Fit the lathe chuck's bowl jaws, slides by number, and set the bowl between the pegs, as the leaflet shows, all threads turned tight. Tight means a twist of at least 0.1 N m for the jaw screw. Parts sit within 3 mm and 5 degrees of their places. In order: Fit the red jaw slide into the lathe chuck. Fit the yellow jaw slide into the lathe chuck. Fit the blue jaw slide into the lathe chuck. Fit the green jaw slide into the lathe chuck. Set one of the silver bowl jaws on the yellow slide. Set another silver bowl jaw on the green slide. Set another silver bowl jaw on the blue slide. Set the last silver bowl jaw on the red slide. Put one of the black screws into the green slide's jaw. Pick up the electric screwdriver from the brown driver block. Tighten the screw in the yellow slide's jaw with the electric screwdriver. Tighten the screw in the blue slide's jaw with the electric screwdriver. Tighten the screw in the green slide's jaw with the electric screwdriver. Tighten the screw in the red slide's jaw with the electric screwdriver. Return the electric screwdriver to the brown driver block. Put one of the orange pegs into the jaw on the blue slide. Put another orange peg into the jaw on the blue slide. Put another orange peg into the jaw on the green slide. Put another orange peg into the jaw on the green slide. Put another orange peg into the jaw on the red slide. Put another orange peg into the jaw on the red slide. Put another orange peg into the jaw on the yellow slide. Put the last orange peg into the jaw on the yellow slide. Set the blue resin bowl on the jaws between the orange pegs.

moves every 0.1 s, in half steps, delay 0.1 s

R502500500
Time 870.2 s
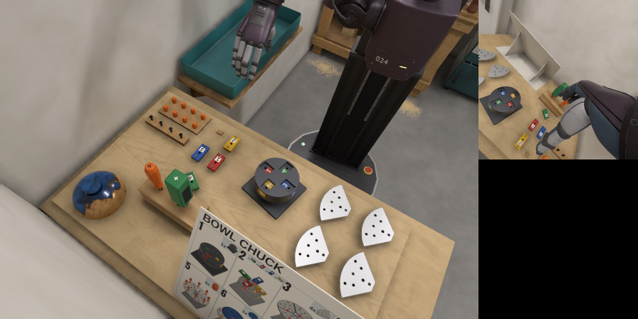C559 R513621387500600500456500410081t513490603i518589604m503590605r489590602l476588586e525588474

R502496498
R502486498e500488500
R504470499e500472500
R504456501e500458502
R504444501e500452500
R502442500e500452500
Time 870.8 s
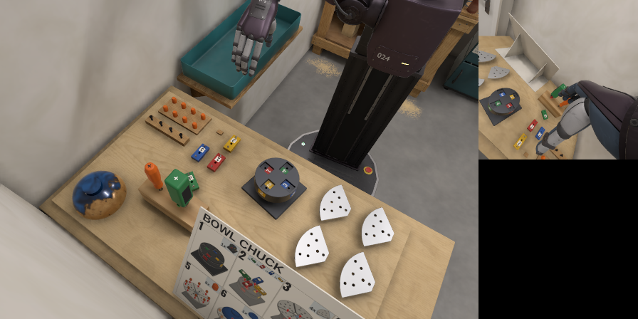C559 R513616387500600500456500410081t513490603i518589604m503590605r489590602l476588586e525583474

R502446498e500452500
R502454500e498454500
R502452500e500454502
R502454500e498456502
R502452498e500454500
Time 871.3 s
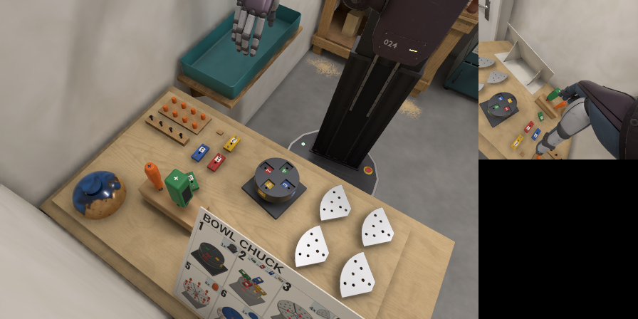C559 R513605387500600500456500410081t513490603i518589604m503590605r489590602l476588586e526571474

R502456498e498456500
R502454498e498456502
R504452501e498454502
R504452501e500454502
R504458501e498458502
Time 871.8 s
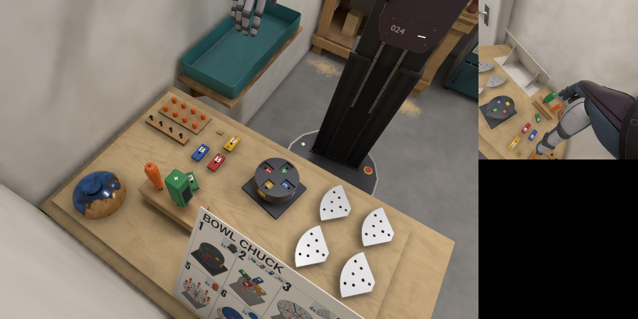C559 R513593387500600500456500410081t513490603i518589604m503590605r489590602l476588586e525560474

R502470498e496464501
hold
hold
hold
hold
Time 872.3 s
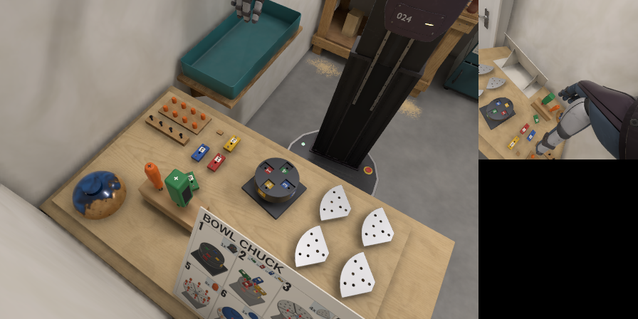C559 R513586387500600500456500410081t513490603i518589604m503590605r489590602l476588586e525553474

hold
hold
Rr500499500
Ri501500500m501500500r500483501l501493503
Ri502500500r501456489l503469505
Rm502500500r502448464l506449488
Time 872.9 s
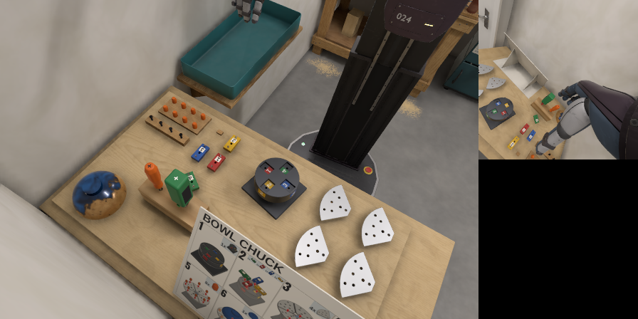C559 R513586387500600500456500410081t513490603i518589604m504590605r490578603l477582588e525553474

Rr502466456l505456464
Rr501489468l504479461
Rl500498478
Rr500500496l500501493
Rr500500498
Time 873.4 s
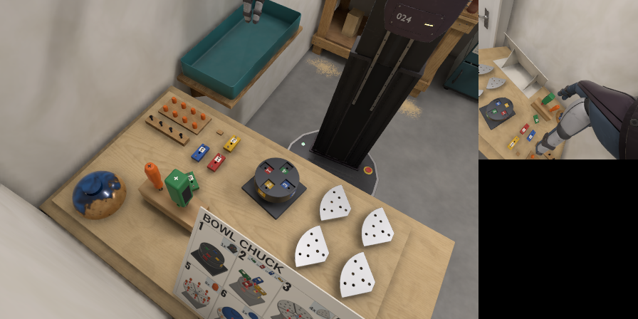C559 R513586387500600500456500410081t513489603i520589604m505590605r491534557l482533552e525553474

R500500502500502500500
R493500507498506498500l500500499
R484504516499510496500
R472508527497516492500
R461514535495522489500e494520533
R452522542494528485500e493524539
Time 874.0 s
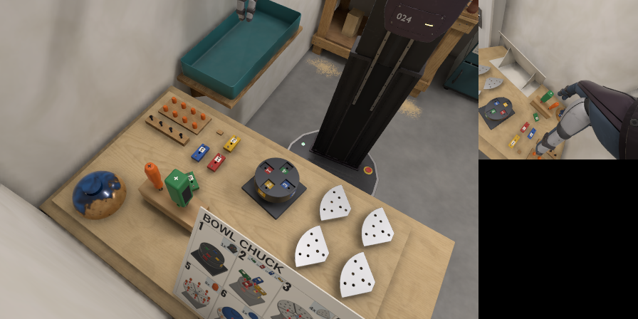C559 R510587389503600499450500413081t513489603i520589604m505590605r491533556l482533550e524555477

R449530548494532483500e490532543
R447540554493536477500e486544547
R446552557493538473500e486552549
R448564556492540469500e484560546
R455578551492540467500e482570542
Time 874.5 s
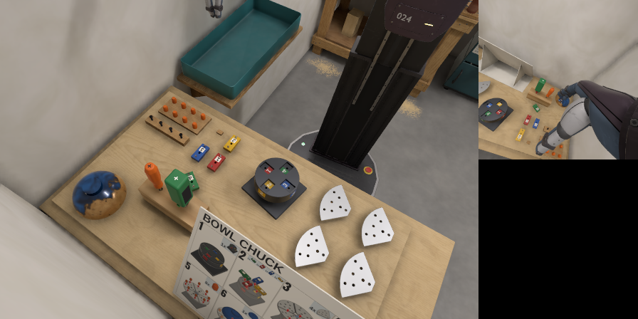C559 R499594400516598491432505427081t513489603i520589604m505590605r491533556l482533550e522564487

R464592544495540463500e481578536
R476604531495540459500e481586526
R492614515498536457500e478592513
R508622497500532456500e476598499
R527626477504526456500e474596482
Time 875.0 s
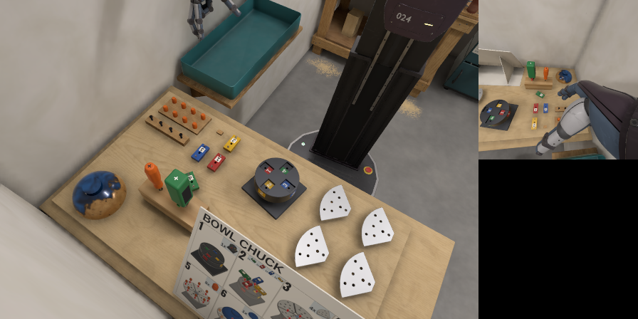C559 R490617410543587474415528455081t513489603i520589604m505590605r491533556l482533550e517583495

R546626458506522456500e474592466
R564618442509516459500e476588450
R578610429513510461500e477588432
R591596419516506468500e479566417
R600582412519500476500e482546407
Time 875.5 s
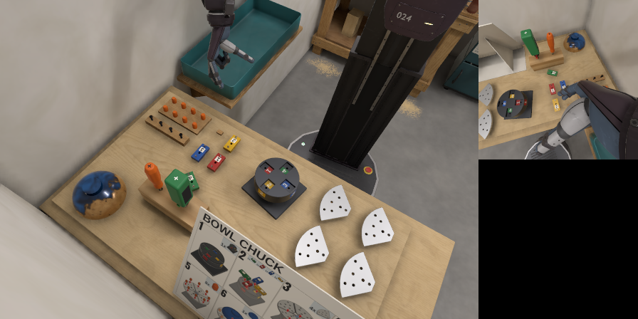C559 R502646400566568469425559471081t513489603i520589604m505590605r491533556l482533550e511605486

R606570415522496485500e485528395
R605560421525494493500e490516390
R598546428526494503500e496500391
R587534439527494512500e502484391
R573526451526494519500e508468392
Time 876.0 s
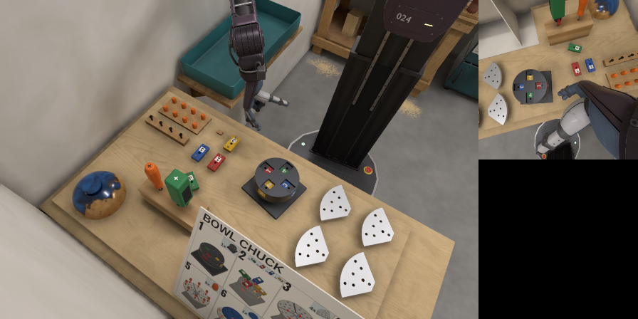C559 R525662380574565483433572482081t513489603i520589604m505590605r491533556l482533550e508612461

R556520461523494527500e511450403
R536512468520496535500e516442411
R517504476517500539500
R500494482515502542500
R483488488510504544500e528426439
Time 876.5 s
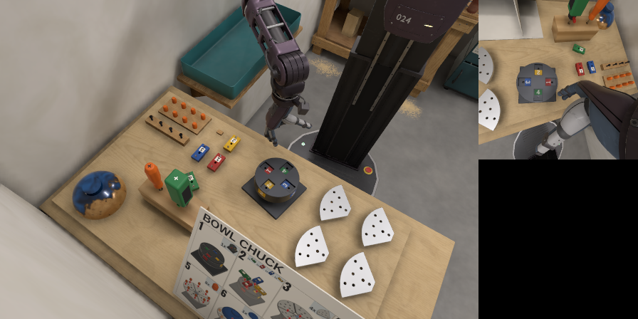C559 R537667371558582498418557491081t513489603i520589604m505590605r491533556l482533550e511602437

R471480490508506545500e536400438
R461470493506508545500e537404450
R460470495503508541500e533432466
R456466496501508538500e530444474
R458466499500508534500e529446480
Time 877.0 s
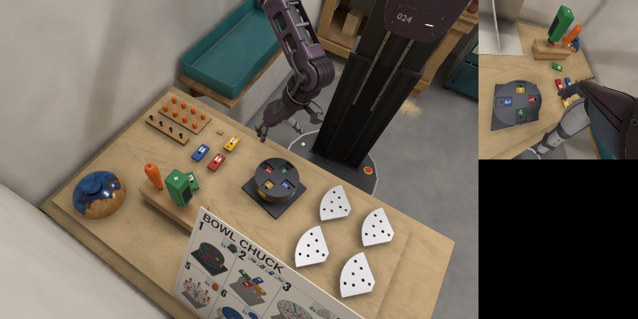C559 R528663368526597502403526499081t513489603i520589604m505590605r491533556l482533550e519584425

R464466499498508530500e526456483
R470468500497508526500e524460487
R480474501498506518500e515476492
R486482500498504512500e511484495
R494492501501502506500
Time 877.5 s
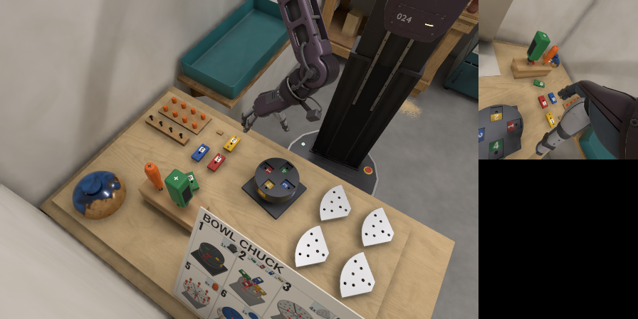C559 R519656368503600500400503505081t513489603i520589604m505590605r491533556l482533550e524574421

hold
hold
hold
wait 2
R506498501
hold
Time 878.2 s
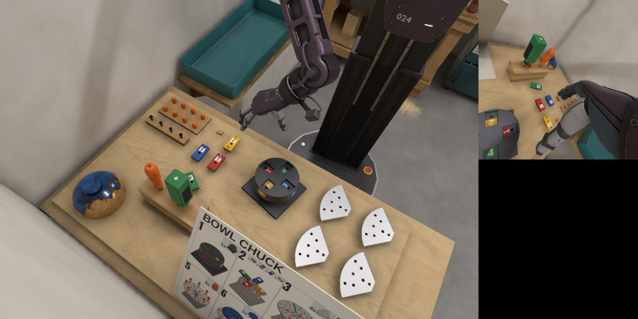C559 R517655368500600500400500506081t513489603i520589604m505590605r491533556l482533550e525573421

R506498501
hold
R504498503
hold
B503502498
B512509494
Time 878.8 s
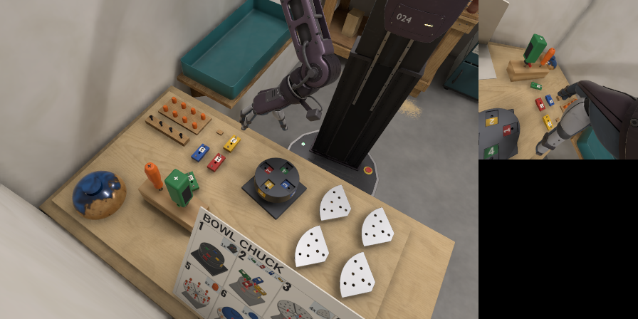C559 R518655368500600500400500506081t513489603i520589604m505590605r491533556l482533550e525573421

B525517489
B537525484
B546531480
B551535477
B553536476
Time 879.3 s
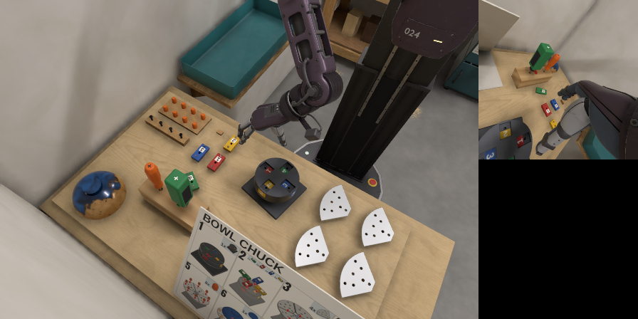C559 R516655354500600500401500511081t513489603i520589604m505590605r491533556l482533550e526573408

B549533478
B542529481
B534523485
B523516490
B510507496
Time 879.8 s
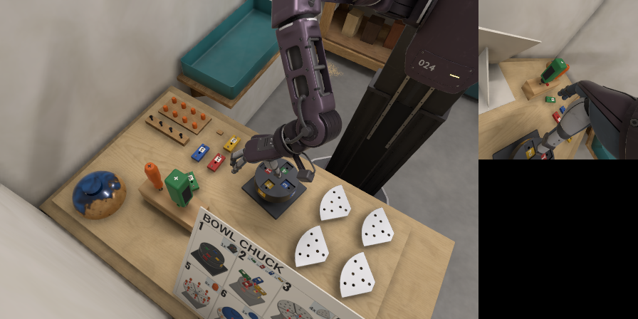C559 R512655336500600501402500518081t513489603i520589604m505590605r491533556l482533550e526573389

hold
hold
hold
hold
hold
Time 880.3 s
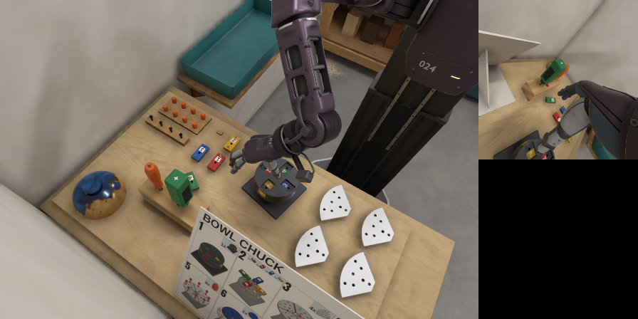C559 R512654336500600500402500518081t513489603i520589604m505590605r491533556l482533550e526573386

hold
hold
hold
hold
hold
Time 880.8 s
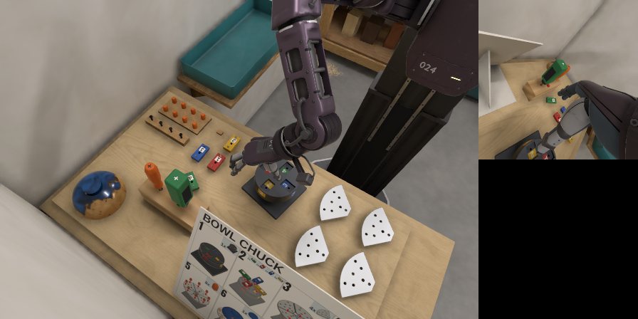C559 R512655335500600500402500518081t513489603i520589604m505590605r491533556l482533550e526573386

R494512513500504500500
R482526530500510500500
R465546552500516500500
R455558565500518500500
R452568574500520500500
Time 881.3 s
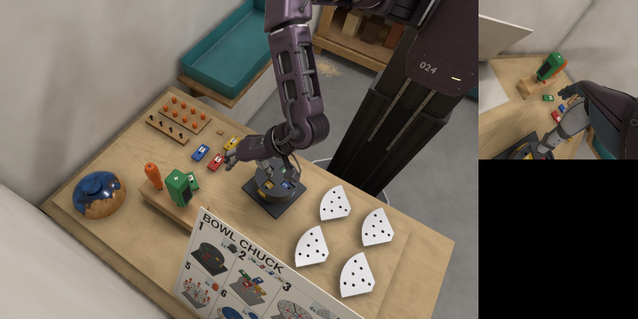C559 R507661341501600500403500525081t513489603i520589604m505590605r491533556l482533550e524575389

R452570574500522502500
R452570572500522502500
R450572572500522502500e474558543
R452572570500522500500e473572555
R452576572500522500500e476580559
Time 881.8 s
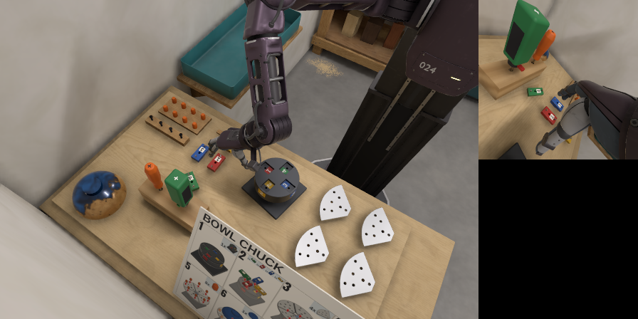C559 R495678359500600500409500542081t513489603i520589604m505590605r491533556l482533550e517587398

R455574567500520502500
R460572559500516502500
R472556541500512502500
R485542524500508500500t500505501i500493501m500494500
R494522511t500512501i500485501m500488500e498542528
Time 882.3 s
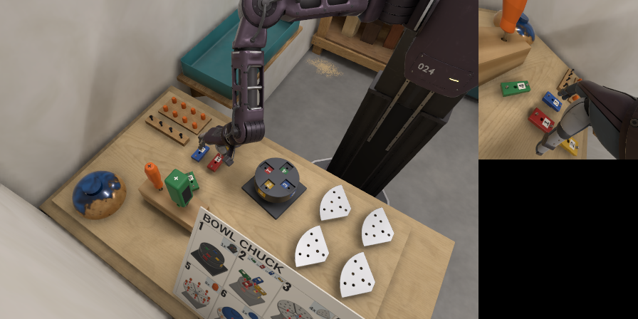C559 R485695373500600500416500554081t513490603i520589604m505589605r491533556l482533550e514602406

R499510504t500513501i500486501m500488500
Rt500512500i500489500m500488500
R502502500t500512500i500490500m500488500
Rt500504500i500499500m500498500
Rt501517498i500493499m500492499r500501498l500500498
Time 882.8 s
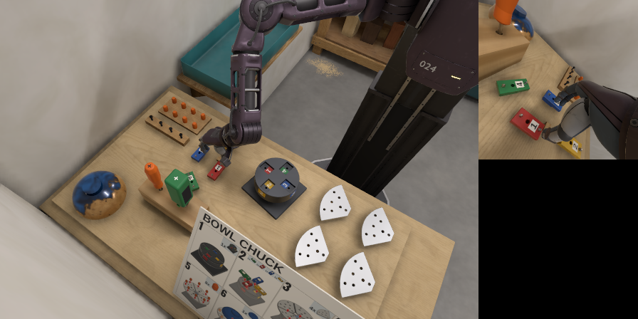C559 R485697374500600500417500555051t513507605i520570606m505572605r491533556l482533550e513608410

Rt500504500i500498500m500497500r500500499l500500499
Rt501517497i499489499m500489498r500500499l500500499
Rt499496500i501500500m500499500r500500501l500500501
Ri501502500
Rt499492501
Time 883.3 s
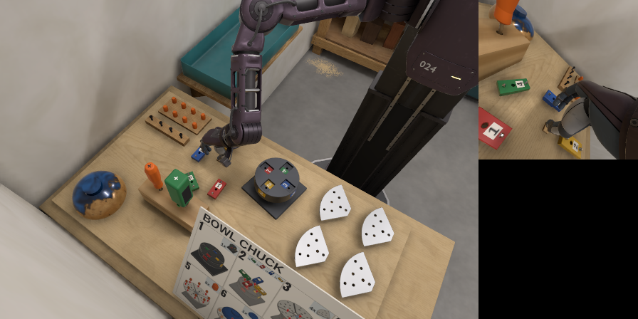C559 R485697374500600500417500555032t513519604i520563605m505564604r492534555l482533550e513608410

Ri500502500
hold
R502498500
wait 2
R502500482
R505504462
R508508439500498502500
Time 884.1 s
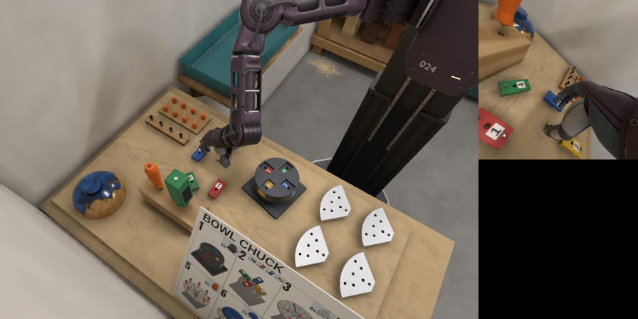C559 R485697372500600500417500555040t512513604i520566605m505566605r492534555l482533550e514608409

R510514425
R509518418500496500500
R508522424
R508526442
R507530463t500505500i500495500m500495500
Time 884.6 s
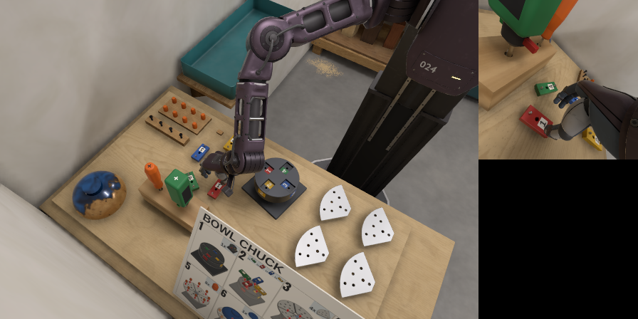C559 R486702354500600500416500554040t512513604i520566605m505566605r492534555l482533550e518614394

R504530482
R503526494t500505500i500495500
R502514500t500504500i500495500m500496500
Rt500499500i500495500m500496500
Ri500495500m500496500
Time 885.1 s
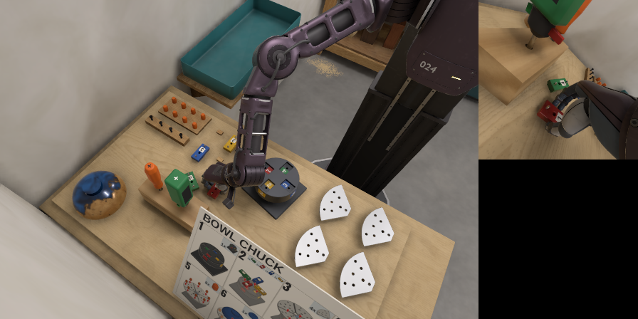C559 R486708351500600500416500554028t512519604i520559605m505559605r492534555l482533550e522620388

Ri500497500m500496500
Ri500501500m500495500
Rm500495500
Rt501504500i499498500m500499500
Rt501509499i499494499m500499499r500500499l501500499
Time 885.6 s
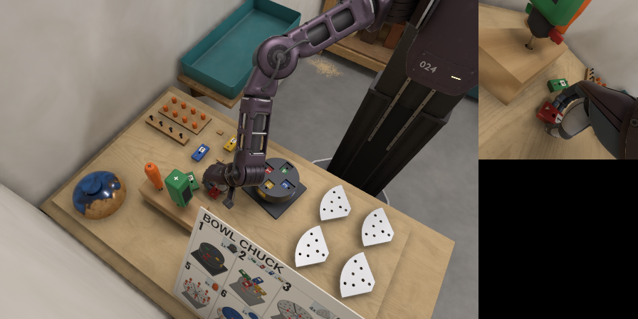C559 R486708351500600500416500554028t512516604i520557605m505554606r492534555l482533550e522620388

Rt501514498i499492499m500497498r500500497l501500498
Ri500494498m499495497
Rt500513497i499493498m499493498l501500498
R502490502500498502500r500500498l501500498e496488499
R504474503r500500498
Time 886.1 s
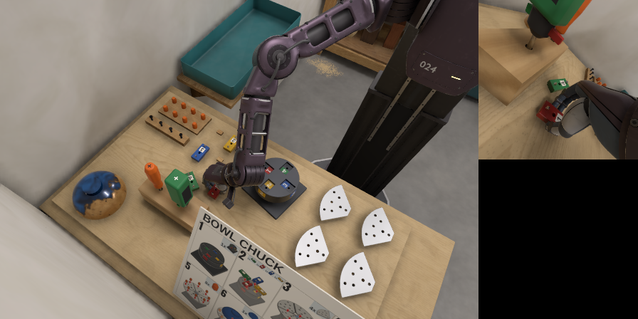C559 R486708351500600500416500554024t512519604i520555605m505555605r492534553l483533548e522620388

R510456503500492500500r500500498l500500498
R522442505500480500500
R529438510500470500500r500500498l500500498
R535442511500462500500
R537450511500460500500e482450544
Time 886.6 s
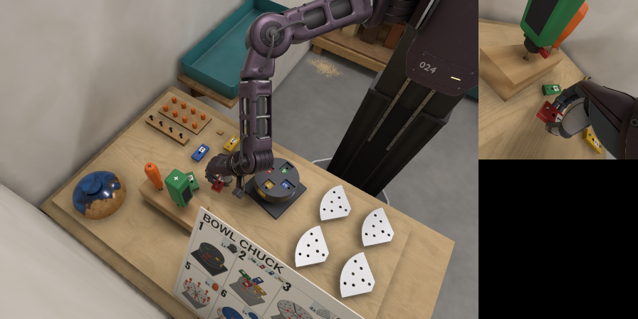C559 R490697352499600500409500541024t512518604i519555605m505555605r492534550l482533545e518611393

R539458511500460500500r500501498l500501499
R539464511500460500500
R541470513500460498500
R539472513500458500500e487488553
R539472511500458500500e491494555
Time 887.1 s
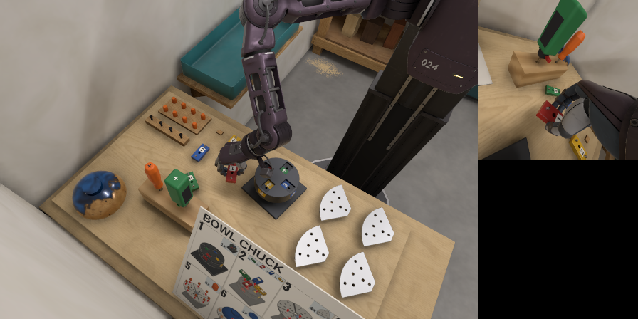C559 R499688355500600500400500508024t512518604i519555605m505555605r492534548l482534544e514602404

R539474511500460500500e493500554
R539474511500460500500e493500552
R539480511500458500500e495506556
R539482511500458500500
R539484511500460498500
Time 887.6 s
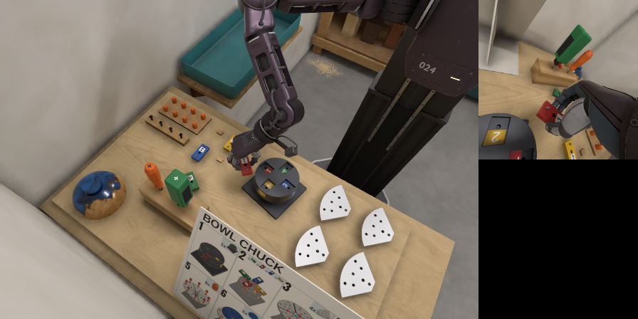C559 R507683357499600500404499473024t512518604i519555605m505555605r492534548l482534543e513601416

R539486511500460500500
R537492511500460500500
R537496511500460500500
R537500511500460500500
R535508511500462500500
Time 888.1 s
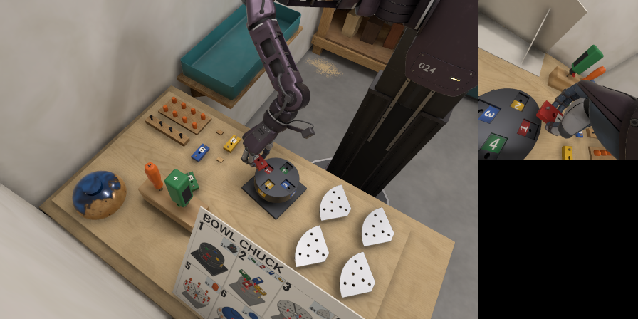C559 R516681360500600499418499443024t512518604i519555605m505555605r492534548l482534543e513601426

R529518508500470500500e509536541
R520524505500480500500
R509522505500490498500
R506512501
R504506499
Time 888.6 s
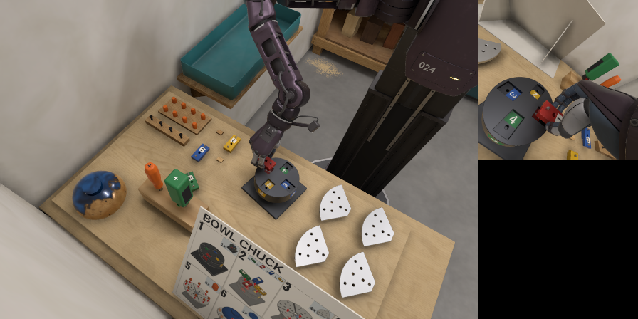C559 R521685362500600500431500428024t512518604i519555605m505555605r492534548l482534543e514607433

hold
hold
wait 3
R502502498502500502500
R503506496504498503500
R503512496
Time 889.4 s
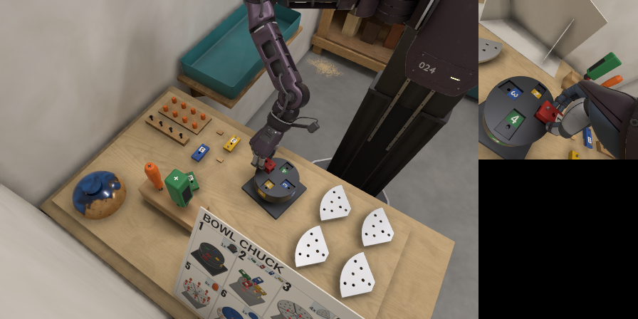C559 R521686361500600500431500428024t512518604i519555605m505555605r492534548l482534543e514607432

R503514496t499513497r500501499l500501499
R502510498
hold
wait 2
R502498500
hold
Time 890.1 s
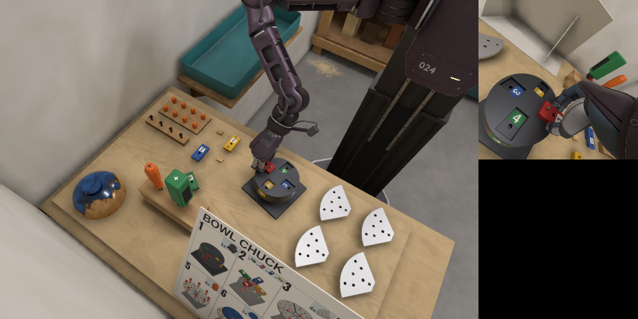C559 R521689361500600501431500427024t512518604i519554605m505554605r492535547l482535543e514608430

hold
R502504500
R502508500t500510498i500495499m500495498r500501500
R502508500t500503500i500498500m500498500
Rt500499500i500501500m500501500r500499500
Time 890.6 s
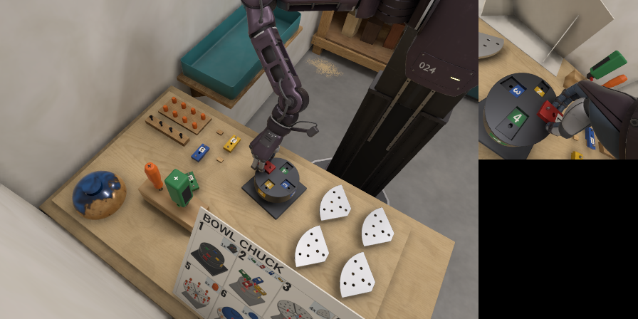C559 R521689361500600501431500427024t512518604i520555605m505554605r492535547l482535543e514609430

R502502500t500497500i500503500m500503500r500499500
Rt500496500i500505500m500505500
hold
Rt500500499
Rt500501500i500502500
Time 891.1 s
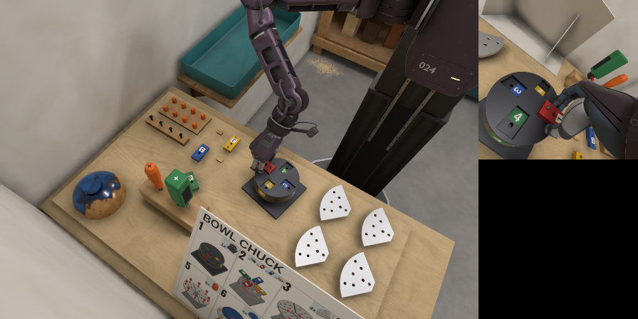C559 R521690361500600501431500427033t512514605i520559605m505559606r492535547l482535543e514609430

Ri499502500m500501500
hold
R502496498
R502482498
R500466500500502500500t500497500i500506500m500506500r500500501l500500501
R497464508500510500500t500498500i501505500r499501504l500499503
R492472515500518500500r500499504l500498505
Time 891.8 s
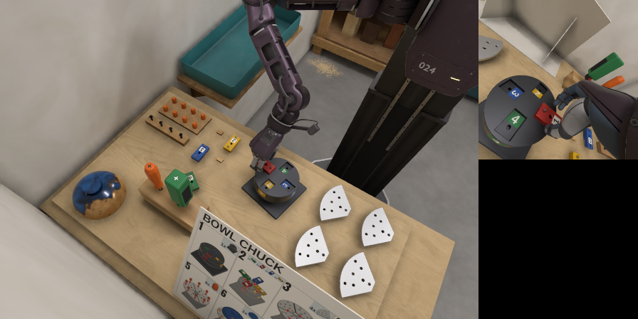C559 R521686361500600501431500428037t512514605i519564606m505563606r492535548l482535543e514608431

R485482522500530500500t501500500l500499503
R478486527500538500500r500498503
R476492531500542500500r500499503l501500501
R476494531500542500500r500500504l501499503
R476498531500542500500
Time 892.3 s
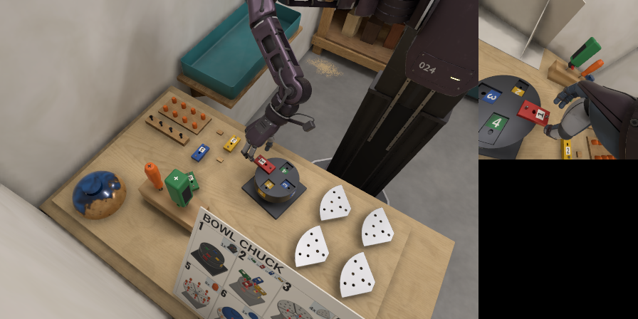C559 R516682367500600501414500449040t513513605i520566605m505566606r492533553l482533547e514607435

R476500531500542500500
R478502531500544500500
R476504533500544502500
R476506533500544502500
R476508533500542500500e499492494
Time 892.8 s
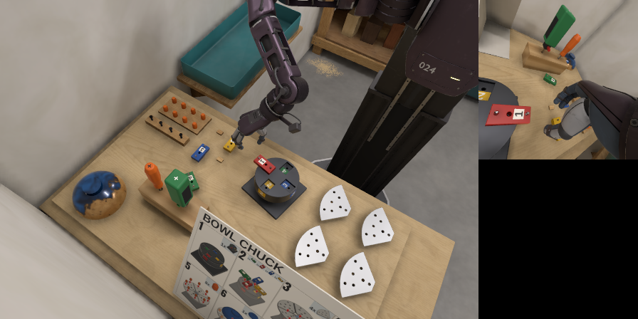C559 R511683374501600500402501479040t513513605i520566605m505566606r492534555l482532550e515608437

R476508531500542500500e496482481
R476508529502542500500e493472477
R476512531502544502500e493476477
R476514533500544500500e497486479
R476518533500544500500e498494486
